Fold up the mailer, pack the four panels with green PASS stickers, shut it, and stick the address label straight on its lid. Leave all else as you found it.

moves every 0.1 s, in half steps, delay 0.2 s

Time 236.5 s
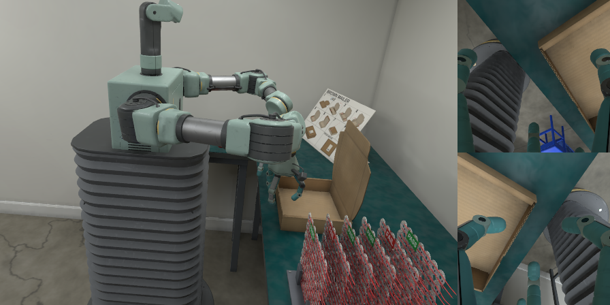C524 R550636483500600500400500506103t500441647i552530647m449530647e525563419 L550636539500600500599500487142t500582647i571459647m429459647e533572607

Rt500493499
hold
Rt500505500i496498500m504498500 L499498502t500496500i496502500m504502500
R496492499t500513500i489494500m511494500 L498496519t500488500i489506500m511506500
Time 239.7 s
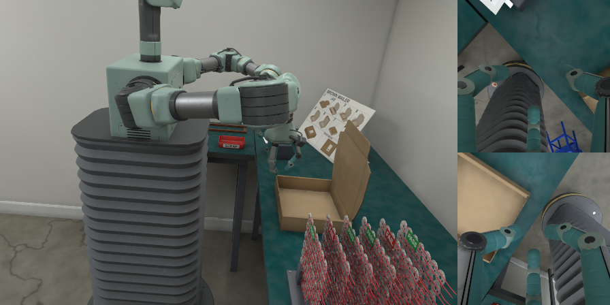C524 R545606479506600499400506503033t500475646i521512646m479512646e519538413 L550619590506600500597494478069t500543647i537479647m463479647e502554645

R498452499e502456500 L498450499e503454497
R498448499e502452500 L498448499e503452497
R498446499e500450500 L498446499e504448499
R498450499e502454501 L498450499e503452497
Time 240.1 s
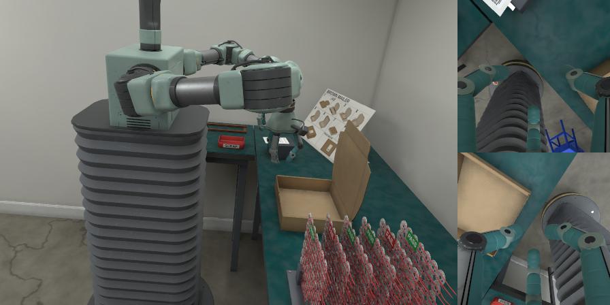C524 R545598479506600499400506503033t500475646i521512646m479512646e519530413 L550611590507600500597494478069t500543647i537479647m463479647e502546645

R498456499e502456501 L498454499e503454497
R498464499e504462501 L498464499e503460497
R498476499 L498476499e505474497
Le505488497
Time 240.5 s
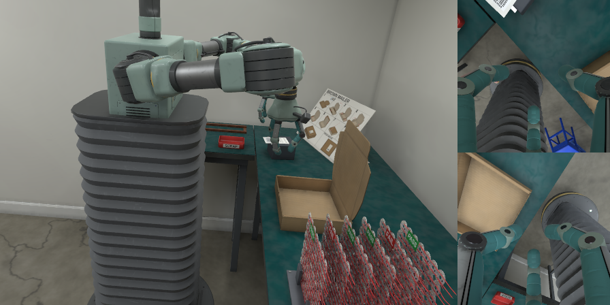C524 R545590479506600499400506503033t500475646i521512646m479512646e519522413 L550602590507600500597494478069t500543647i537479647m463479647e502537645

hold
hold
R498496499
L497494497
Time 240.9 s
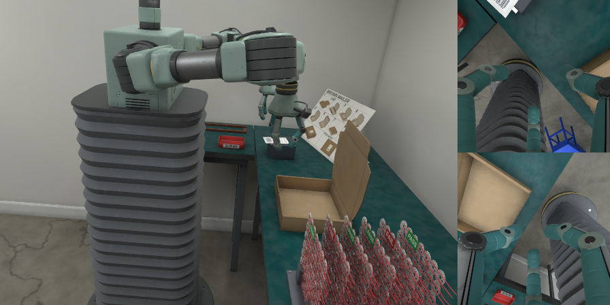C524 R545588479506600499400506503033t500475646i521512646m479512646e519520413 L550601590506600500597494478069t500543647i537479647m463479647e502536645

hold
B504496500
B513487499
B524475499
B534465499
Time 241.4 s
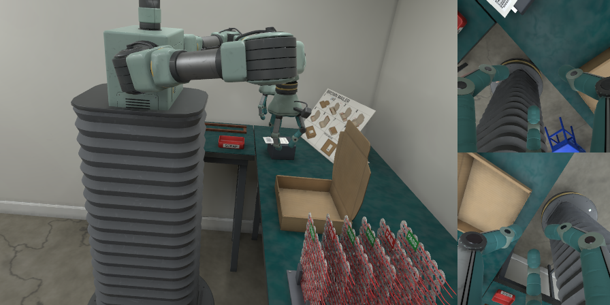C524 R546588478507600499400507503033t500475646i521512646m479512646e521520411 L551601589507600500597493478069t500543647i537479647m463479647e504536643

B540459498
B542457498
B538461498
L490494509500500498500 B530469499
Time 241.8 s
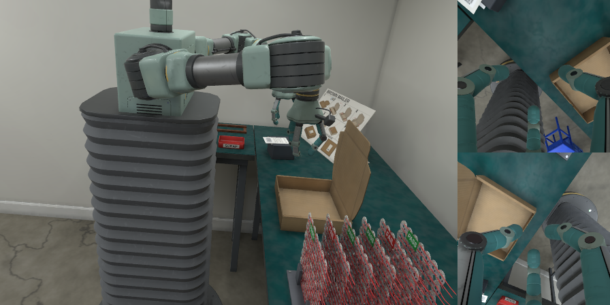C524 R561589460506600499400506504033t500475646i521512646m479512646e534520394 L567601570506600500597494478069t500543647i537479647m463479647e520536626

B519481499
hold
hold
hold
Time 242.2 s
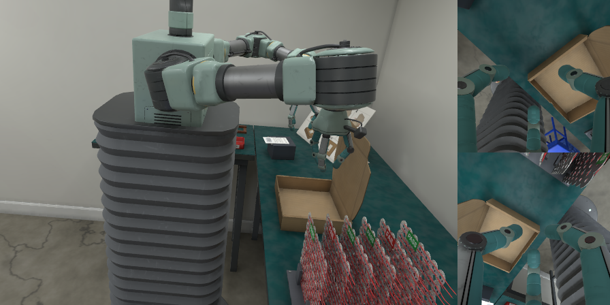C524 R569589450506600500400506504033t500475646i521512646m479512646e543520386 L575601561507600501597494477069t500543647i537479647m463479647e526536618

hold
hold
hold
hold
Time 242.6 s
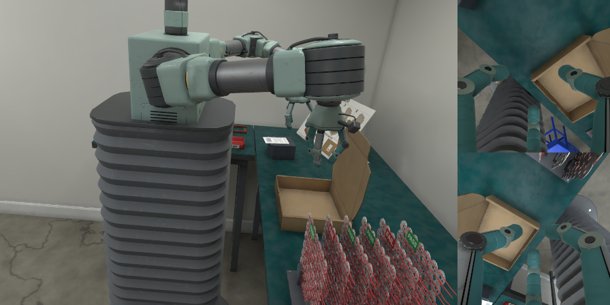C524 R568588452506600499400506504033t500475646i521512646m479512646e542520386 L574601563507600500597493478069t500543647i537479647m463479647e527536618

hold
hold
hold
hold
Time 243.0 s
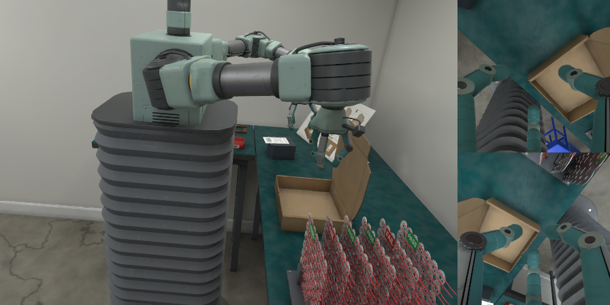C524 R569588451506600499400506504033t500475646i521512646m479512646e542520386 L575601562507600500597493477069t500543647i537479647m463479647e527536618

L500498498
R497500488 L499498496
R491504469
R480510443
